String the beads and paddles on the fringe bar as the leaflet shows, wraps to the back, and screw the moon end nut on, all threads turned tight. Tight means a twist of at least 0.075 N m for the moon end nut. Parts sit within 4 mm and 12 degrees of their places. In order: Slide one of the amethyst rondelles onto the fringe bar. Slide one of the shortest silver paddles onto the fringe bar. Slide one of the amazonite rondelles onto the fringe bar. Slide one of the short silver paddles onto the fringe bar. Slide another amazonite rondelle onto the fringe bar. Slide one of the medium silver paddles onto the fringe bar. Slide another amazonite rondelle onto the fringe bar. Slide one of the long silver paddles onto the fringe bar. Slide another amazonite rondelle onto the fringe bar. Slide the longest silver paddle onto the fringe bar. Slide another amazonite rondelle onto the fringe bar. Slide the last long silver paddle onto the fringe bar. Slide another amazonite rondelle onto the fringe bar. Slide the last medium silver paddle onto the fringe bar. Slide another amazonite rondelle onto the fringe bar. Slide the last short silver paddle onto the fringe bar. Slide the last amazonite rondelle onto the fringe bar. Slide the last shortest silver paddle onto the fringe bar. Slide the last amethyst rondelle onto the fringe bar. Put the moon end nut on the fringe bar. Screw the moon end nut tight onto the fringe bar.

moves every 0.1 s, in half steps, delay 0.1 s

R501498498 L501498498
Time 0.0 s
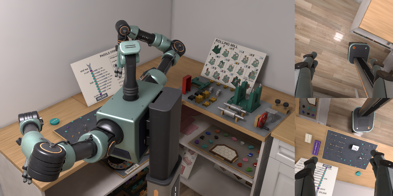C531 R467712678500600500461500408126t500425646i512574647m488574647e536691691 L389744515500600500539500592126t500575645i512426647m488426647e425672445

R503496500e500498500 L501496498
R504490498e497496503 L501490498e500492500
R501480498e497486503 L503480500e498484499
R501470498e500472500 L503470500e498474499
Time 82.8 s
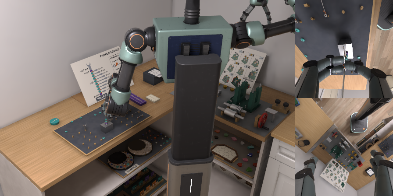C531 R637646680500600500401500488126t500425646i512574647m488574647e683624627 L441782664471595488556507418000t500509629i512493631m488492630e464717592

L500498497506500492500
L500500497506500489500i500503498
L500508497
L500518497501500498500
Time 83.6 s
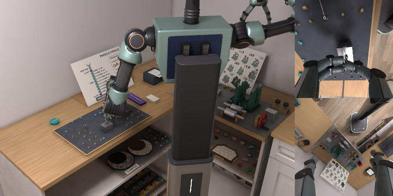C531 R637646680500600500401500488126t500425646i512574647m488574647e683624627 L441786664476597491557507418000t500509630i512493631m488492631e462716591

Lt500502500i500498500m500498500
Lt500504500i500496500m500496500
Lt500505500i500495500m500495500
Lt500506500i500494500m500495500
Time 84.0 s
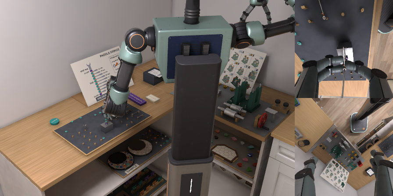C531 R637646680500600500401500488126t500425646i512574647m488574647e683624627 L441786664476597491557506418002t500510630i512492631m488491631e462717592

Lt500503500
hold
hold
hold
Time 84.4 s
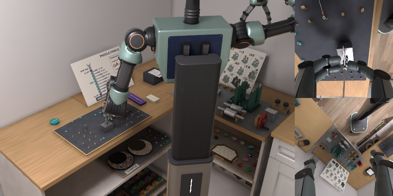C531 R637646680500600500401500488126t500425646i512574647m488574647e683624627 L441786664476597491557506418013t500516630i512485631m488486631e462717592

hold
L500476497
L500450497501500498500
L497418497504500493500
L497400497507500485500
L497392497509500479500
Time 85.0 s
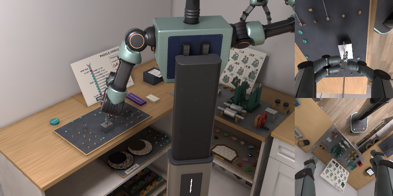C531 R637646680500600500401500488126t500425646i512574647m488574647e683624627 L441777664478597492557506418013t500516630i512485631m488486631e456714590

L497406497506500477500t500502500i500498500m500498500
L492432506505498481500
L484462520503494487500t500502500
L467500543502486491500
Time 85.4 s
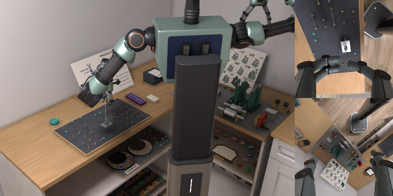C531 R637646680500600500401500488126t500425646i512574647m488574647e683624627 L441760665490599497557503418015t500516630i512484631m488485631e432698588

L451530566501478496500
L447558571503476497500m500499499
L451574566503476497500
L453586560503476497500
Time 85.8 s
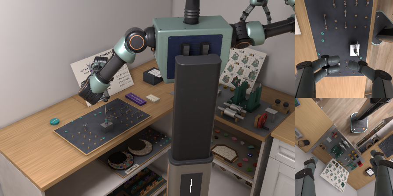C531 R637646680500600500401500488126t500425646i512574647m488574647e683624627 L432763677496600498568501427017t500518629i512483631m488484631e435703599

L456588557504476498500
L456590554503476500500
L458588551503478500500
L466584545503480500500
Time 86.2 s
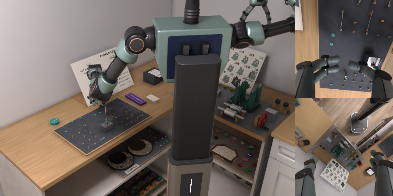C531 R636646680500600500401500488126t500425646i512574647m488574647e683624627 L423782689499600498580499440018t500518630i512483631m488483630e444710615

L471576536504482501500
L478564526504486501500
L486550514502490501500
L493532505502494501500
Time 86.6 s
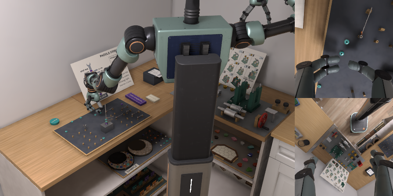C531 R637646680500600500401500488126t500425646i512574647m488574647e683624627 L417798698501600499587499451018t500518630i512483631m488483630e449708632

L497516500
hold
L500500497
hold
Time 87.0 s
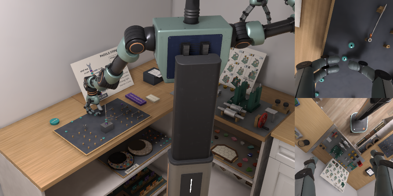C531 R637646680500600500401500488126t500425646i512574647m488574647e683624627 L416803699500600500588500453018t500518630i512483631m488483630e450707637

hold
L498500499
L500506497
L500510497
L501512498
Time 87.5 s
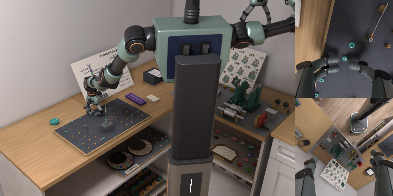C531 R637646680500600500401500488126t500425646i512574647m488574647e683624627 L416803699500600500588500453018t500518630i512483631m488483630e450706638

L501512498
hold
hold
L500500497t500496500i500504500m500504500
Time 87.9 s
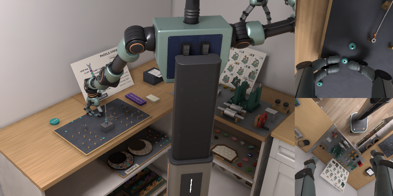C531 R637646680500600500401500488126t500425646i512574647m488574647e683624627 L416806699500600500588500453018t500518629i512483631m488483630e450706640

Lt500495500i500505500m500505500
hold
Lt500496500i500505500m500505500
Li500505500m500505500
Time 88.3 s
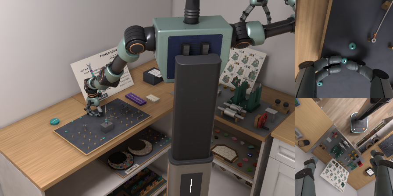C531 R637646680500600500401500488126t500425646i512574647m488574647e683624627 L416806699500600500588500453010t500514629i512487630m488487630e450705641

Lt500497500i500502500m500505500
Lt500502500i500499500m500505500
Lm500505501
Lt500499499i500502499m500500499
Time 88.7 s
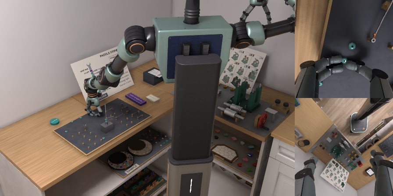C531 R637646680500600500401500488126t500425646i512574647m488574647e683624627 L416806699500600500588500453005t500513629i512488631m488493630e450706640

Lt500496498i500503499m500500499
Li500504499
hold
Lt500497499
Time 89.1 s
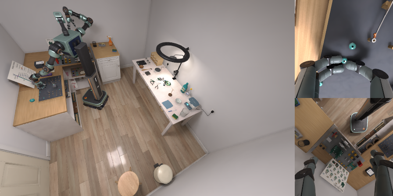C552 R224725748500600500477500403126t500425646i512574647m488574647e290703773 L130885548500600500575500566004t500512629i512489630m488494630e197785560

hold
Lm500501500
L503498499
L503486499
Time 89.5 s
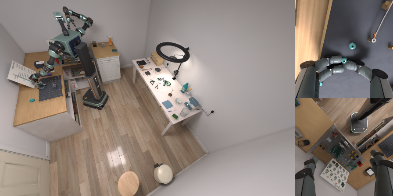C552 R225725748500600500477500403126t500425646i512574647m488574647e290703773 L130885548500600500575500567003t500512629i512489630m488494630e197785560

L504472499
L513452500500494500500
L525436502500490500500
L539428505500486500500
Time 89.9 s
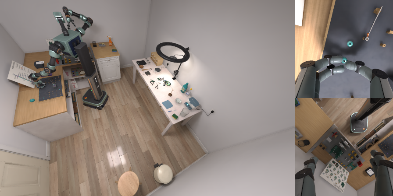C552 R224725748500600500477500403126t500425646i512574647m488574647e290703773 L131878548500600500573500568003t500512629i512489631m488494630e203787556

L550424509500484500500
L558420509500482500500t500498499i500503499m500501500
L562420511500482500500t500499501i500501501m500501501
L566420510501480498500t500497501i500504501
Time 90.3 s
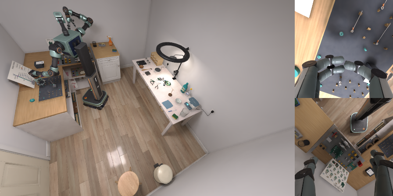C552 R225725748500600500477500403126t500425646i512574647m488574647e290703773 L140864549499600499566501575000t500509628i512492630m488495630e218789545

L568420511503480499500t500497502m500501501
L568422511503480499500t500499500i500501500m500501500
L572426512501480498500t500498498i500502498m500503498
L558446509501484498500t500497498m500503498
